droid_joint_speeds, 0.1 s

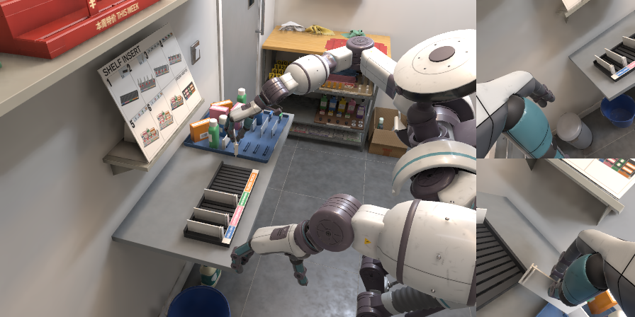R joints 128 60 -104 115 57 -41 45, 765 -181 117, 19 9 -98, 87 45 21, 0, tips 21 50 153, 29 68 154, 6 67 155. L joints 78 129 -45 135 102 -43 20, 438 505 263, 0 0 -100, -100 0 0, 119, tips 22 14 152, 30 -130 154, 6 -130 154. Torso joints 388. Base. Camera 342 1014 972, 26 -75 -61, -95 -33 0

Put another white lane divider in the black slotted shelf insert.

[0.04, -0.20, -0.13, -0.17, 0.83, 0.31, -1.05, 1.00, 0.000, 0.000, 0.000, 0.000, 0.000, 0.000, 0.000, 0.000, 0.000, -0.06, -0.03, -0.07, 0.03, -0.12, 0.06, 0.06, 0.00, 0.000, 0.000, 0.000, 0.000, 0.000, 0.000, 0.000, 0.000, 0.000, 0.040, 0.000, 0.000, 0.00]
